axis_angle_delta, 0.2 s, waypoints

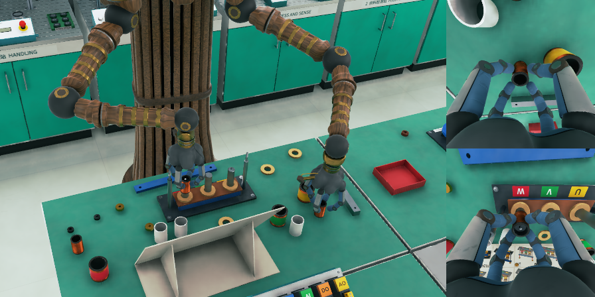R 619 -119 137, 0 0 -100, 63 77 0, 33, tips 0 -27 178, 27 0 178, 0 26 178, -25 0 178. L 788 368 61, 0 0 -100, -76 -65 0, 47, tips 0 33 179, 33 0 179, 0 -33 179, -33 0 179. Base. Camera 1941 -467 1478, -71 26 -65, 30 95 6

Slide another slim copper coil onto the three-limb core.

right position: 0.0 0.0 -1.9; rotation: -0.01 -0.97 -0.26 0.1; gripper: 1.8; thumb: 0.0 0.7 -0.3; index: -1.2 0.0 -0.6; middle: 0.0 -1.3 -0.7; ring: 1.3 0.0 -0.7
left position: 0.0 0.0 -0.7; rotation: 0.27 -0.96 -0.11 0.1; gripper: 3.7; thumb: 0.0 -0.4 -0.2; index: -0.7 0.0 -0.3; middle: 0.0 0.6 -0.3; ring: 0.6 0.0 -0.3
base: 0.0 0.0 0.0
